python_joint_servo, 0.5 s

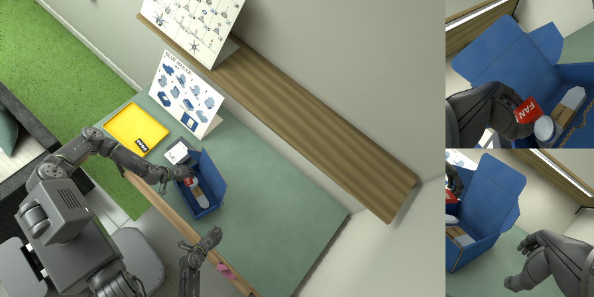R joints 3 61 -43 122 -11 -41 82, 447 -221 137, 33 19 -93, 94 1 34, 52, tips 12 7 105, 18 71 105, 3 71 105, -10 72 102, -23 74 92. L joints 44 36 -81 103 -4 -48 71, 525 48 123, 31 -12 -94, -88 35 -33, 35, tips 12 -15 104, 18 -62 105, 3 -62 106, -11 -62 102, -23 -57 92. Torso joints 854. Base. Camera 213 -323 1505, 36 25 -90, 76 -64 12
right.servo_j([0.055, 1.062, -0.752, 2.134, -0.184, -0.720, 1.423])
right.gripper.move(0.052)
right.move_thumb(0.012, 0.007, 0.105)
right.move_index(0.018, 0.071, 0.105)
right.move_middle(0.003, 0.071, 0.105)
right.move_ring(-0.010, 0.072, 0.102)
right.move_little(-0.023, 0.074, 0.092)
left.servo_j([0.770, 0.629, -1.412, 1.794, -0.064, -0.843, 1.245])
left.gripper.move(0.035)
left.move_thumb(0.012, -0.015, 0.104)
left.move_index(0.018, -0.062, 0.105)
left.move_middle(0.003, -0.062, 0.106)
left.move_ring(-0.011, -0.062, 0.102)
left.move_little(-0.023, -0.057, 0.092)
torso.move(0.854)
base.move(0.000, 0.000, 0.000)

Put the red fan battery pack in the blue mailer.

right.servo_j([0.055, 1.064, -0.752, 2.137, -0.183, -0.721, 1.423])
right.move_middle(0.003, 0.072, 0.105)
left.servo_j([0.802, 0.260, -1.422, 1.421, 0.076, -0.965, 1.215])
left.gripper.move(0.020)
left.move_thumb(0.013, -0.036, 0.099)
left.move_index(0.017, -0.050, 0.103)
left.move_middle(0.003, -0.055, 0.104)
left.move_ring(-0.010, -0.060, 0.102)
